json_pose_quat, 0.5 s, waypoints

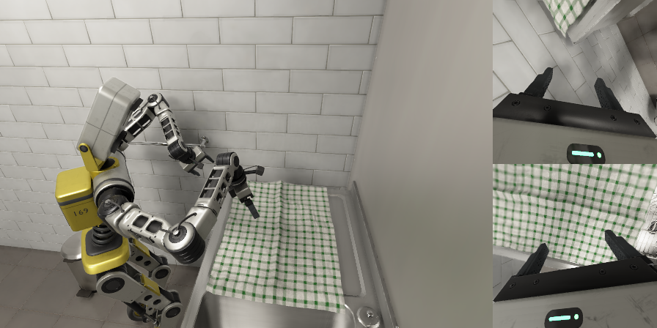R 475 -305 201, 34 -7 -94, -18 -98 1, 107. L 428 69 160, 57 30 -77, -81 5 -58, 80. Camera 126 -1003 881, 36 76 -54, 89 -45 -3
{"right": {"position": [0.475, -0.305, 0.201], "rotation": [0.019, 0.980, -0.090, 0.177], "gripper": 0.107}, "left": {"position": [0.428, 0.069, 0.160], "rotation": [0.325, -0.679, 0.649, -0.109], "gripper": 0.080}}

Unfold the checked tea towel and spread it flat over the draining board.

{"right": {"position": [0.475, -0.304, 0.201], "rotation": [0.018, 0.980, -0.090, 0.176]}, "left": {"position": [0.428, 0.068, 0.159], "rotation": [0.326, -0.679, 0.649, -0.108]}}
